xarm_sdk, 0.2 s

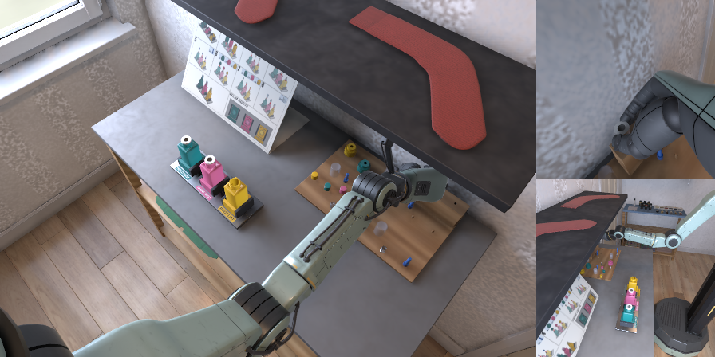R 846 148 117, 57 48 -66, 67 -74 4, 12, tips 19 32 149, 21 74 151, 8 53 90, -13 49 80. Base. Camera 237 -91 888, 30 46 -83, 83 -56 -1
arm.set_servo_cartesian([845.8, 147.7, 117.2, 176.9, -48.5, 44.4])
arm.set_gripper_position(87)
arm.move_thumb(19.1, 32.4, 149.0)
arm.move_index(20.8, 74.0, 150.9)
arm.move_middle(8.1, 52.6, 89.6)
arm.move_ring(-13.3, 48.7, 79.5)
base.move(0.0, 0.0, 0.0)

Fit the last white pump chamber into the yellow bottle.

arm.set_servo_cartesian([845.7, 147.7, 116.9, 177.0, -48.5, 44.3])
arm.set_gripper_position(0)
arm.move_thumb(20.1, 41.4, 147.0)
arm.move_index(21.8, 66.0, 147.9)
arm.move_middle(8.2, 52.6, 85.6)
arm.move_ring(-13.3, 48.7, 76.5)
